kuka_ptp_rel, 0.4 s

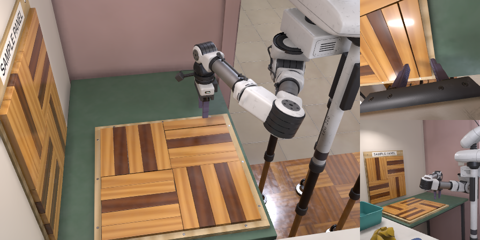R joints -65 100 76 141 -105 -97 -71, 538 -14 83, 2 11 -99, -11 -99 -11, 54. Torso joints 537. Base. Camera 904 984 977, -20 -72 -67, -96 27 0

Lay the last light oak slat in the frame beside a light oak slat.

PTP_REL {A1 -5.25, A2 4.39, A3 -11.48, A4 -1.56, A5 -12.95, A6 0.59, A7 3.34}
GRIP(80.4)
